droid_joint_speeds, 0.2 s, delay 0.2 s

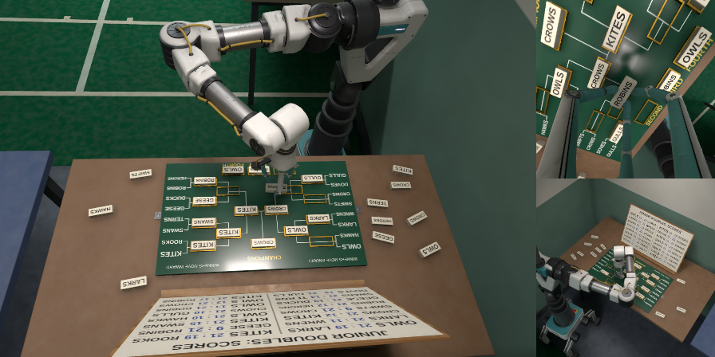R joints 72 92 -68 122 -91 88 44, 374 -388 855, 1 0 -100, -97 23 -1, 24, tips 0 -22 200, 13 11 198, -13 11 198. Torso joints 271. Base. Camera 825 -595 1743, -47 18 -87, 24 97 8

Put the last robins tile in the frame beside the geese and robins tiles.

[0.15, 0.34, -0.24, -0.34, 0.14, -0.09, -0.77, 0.95, 0.000, 0.000, 0.000, 0.000, 0.000, 0.000, 0.000, 0.000, 0.000, -0.011, 0.000, 0.000, 0.00]
